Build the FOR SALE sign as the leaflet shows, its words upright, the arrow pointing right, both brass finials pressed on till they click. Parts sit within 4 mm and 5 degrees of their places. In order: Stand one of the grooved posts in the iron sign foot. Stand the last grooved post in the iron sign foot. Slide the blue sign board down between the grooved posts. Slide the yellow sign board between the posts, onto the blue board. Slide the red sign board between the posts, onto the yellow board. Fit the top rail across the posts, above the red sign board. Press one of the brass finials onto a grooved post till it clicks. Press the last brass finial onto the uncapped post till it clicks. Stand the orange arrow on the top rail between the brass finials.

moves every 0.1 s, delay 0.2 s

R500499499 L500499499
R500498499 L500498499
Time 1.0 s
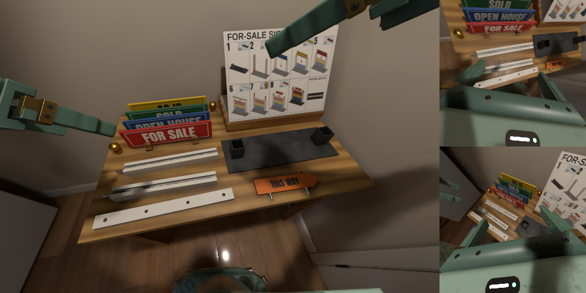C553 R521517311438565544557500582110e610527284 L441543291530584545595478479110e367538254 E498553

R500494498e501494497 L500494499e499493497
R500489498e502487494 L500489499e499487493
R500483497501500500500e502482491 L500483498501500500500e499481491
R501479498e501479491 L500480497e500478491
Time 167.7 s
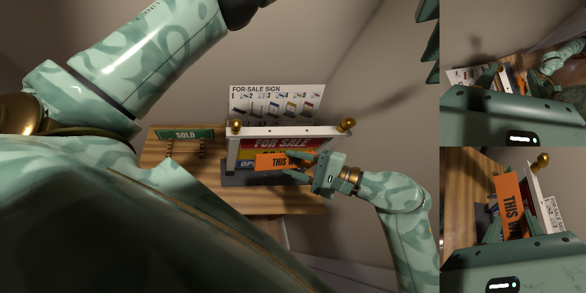C558 R546595298430542557500420560049e592596199 L591534312542588480452503412064e501512323 E538558

R507468536529506498500e478511519
R506484541525507498500
R505494537519507498500
R503499528514505499500
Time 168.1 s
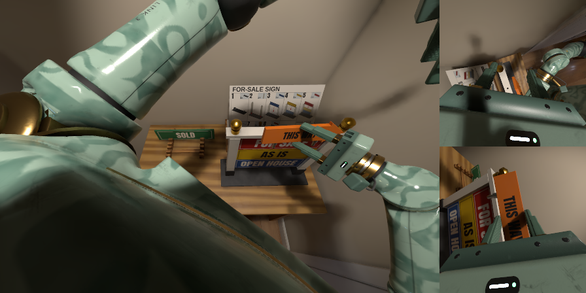C558 R549576309434515573501402522049e586599204 L591534312542588480452503412064e501512324 E538558

R502501515
R500501505502501500500
hold
hold
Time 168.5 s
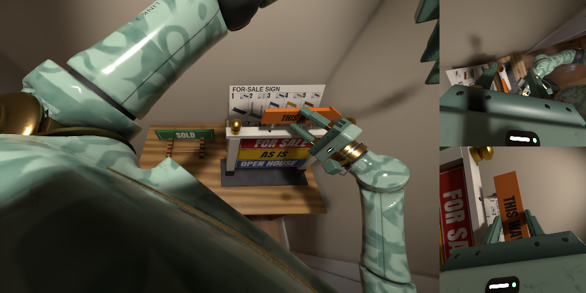C558 R550575321439500579501400501049e579602211 L591534312542588480452503412064e501512323 E538558

R499504499501500500500
R499509498502501500500
R499510497
R499508498501500500500
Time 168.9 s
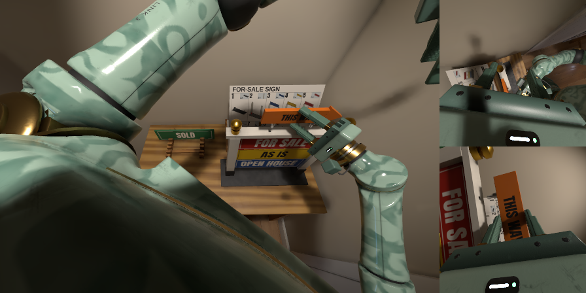C558 R550575321439500580501400501049e579602211 L591534312542588480452503412064e501512323 E538558

R499506499
R499506500
R499507500
R499507499
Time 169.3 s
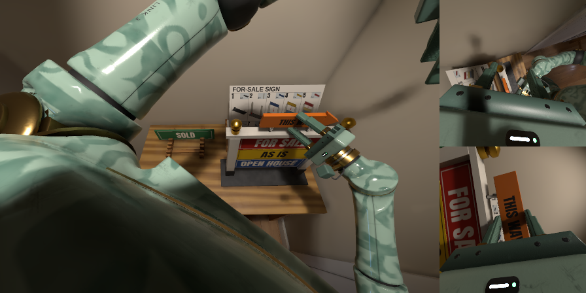C558 R550579320440499580501400499049e577603209 L591534312542588480452503412064e501512324 E538558

R500505499
hold
hold
hold
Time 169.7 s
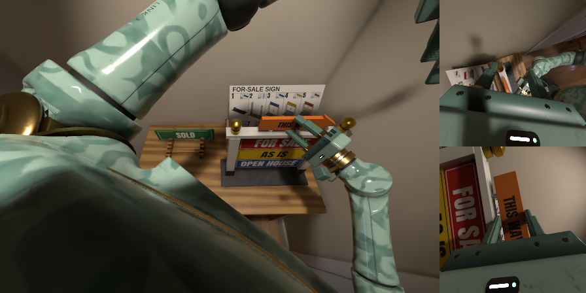C558 R550582320440499580501400499049e576604208 L591534312542588480452503412064e501512324 E538558

R499497500500500500510
R499496500500500500507
R499498500500500500500
R500499499
R503499495
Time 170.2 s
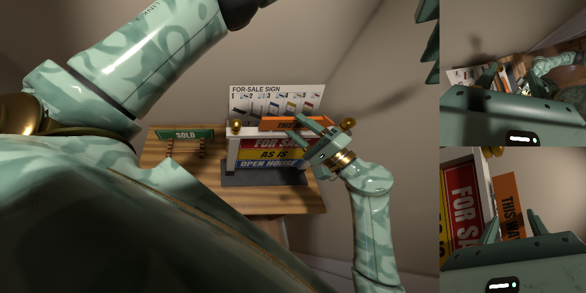C558 R550582320440499580501400499057e577604208 L591534312542588480452503412064e501512324 E538558

R506499491
R508499488
R510499486
R512499479e502502481
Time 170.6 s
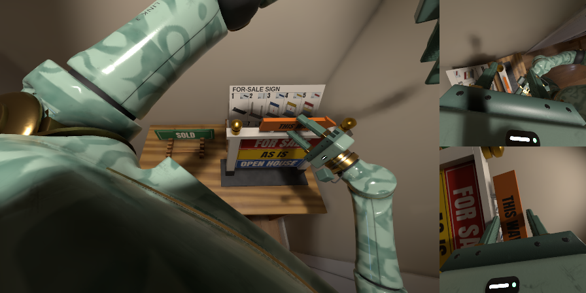C558 R551581319440499580501400499056e577604207 L591534312542588480452503412064e501512323 E538558

R512499471
R507499461
R502498455
R498498454
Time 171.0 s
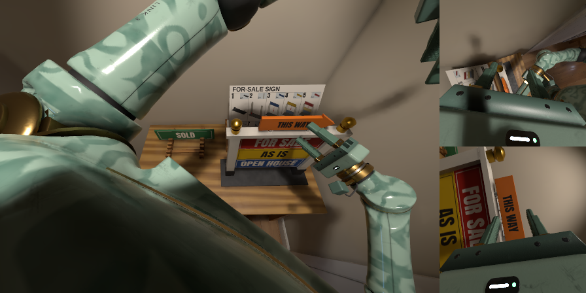C558 R555581312440499580501400499056e579604199 L591534312542588480452503412064e501512323 E538558

R497498458
R498499468
R498499477
R499499488
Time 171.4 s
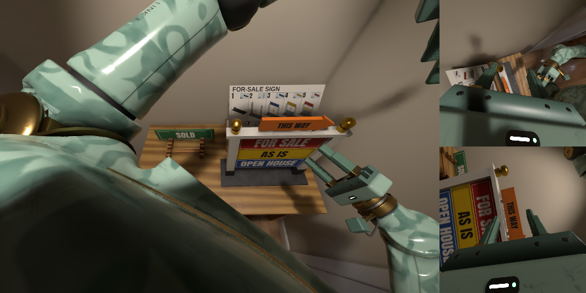C558 R556580292440499580501400499056e579603181 L591534312542588480452503412064e501512324 E538558

hold
hold
R499500500
hold
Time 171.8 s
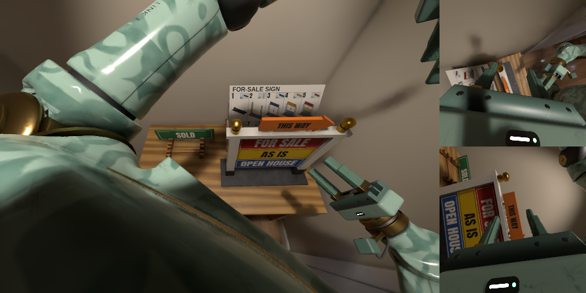C558 R556580286440499580501400499056e578602174 L591534312542588480452503412064e501512324 E538558

hold
hold
hold
hold
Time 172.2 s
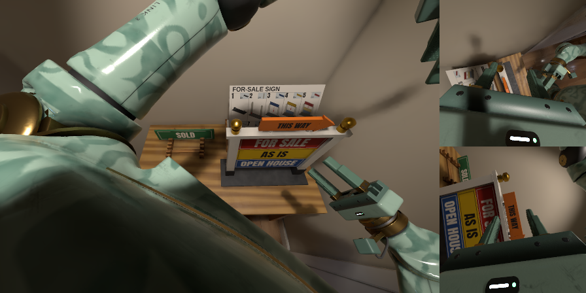C558 R556580286440498580501400499056e578602174 L591534312542588480452503412064e501512324 E538558

hold
hold
hold
hold
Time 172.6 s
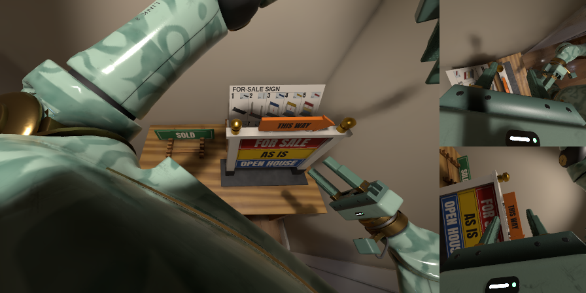C558 R556580286440498580501400499056e578602174 L591534312542588480452503412064e501512323 E538558

done
